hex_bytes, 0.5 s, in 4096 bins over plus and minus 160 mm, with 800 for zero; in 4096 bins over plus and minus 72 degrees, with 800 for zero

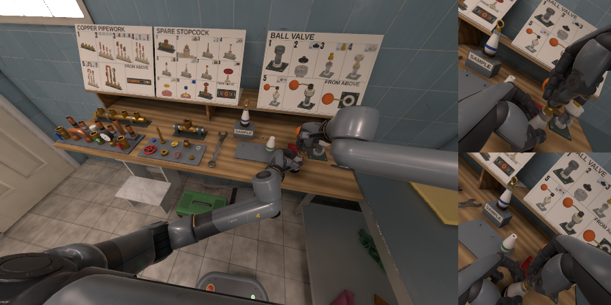R 259 384 388, 0 100 7, 7 -7 100, 0, tips 16 40 122, 24 53 124, 6 50 124, -13 42 57. L 258 444 384, 89 38 24, 26 0 -96, 21, tips 17 -27 124, 25 -63 125, 6 -65 124, -14 -43 57. Camera 515, 0 73 69, 100 0 0

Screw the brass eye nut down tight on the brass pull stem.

8028138028007E9919FFF8008008008008008008008008008008008007FF7FE7FF800800800EF1800800800800800800800800800800800800
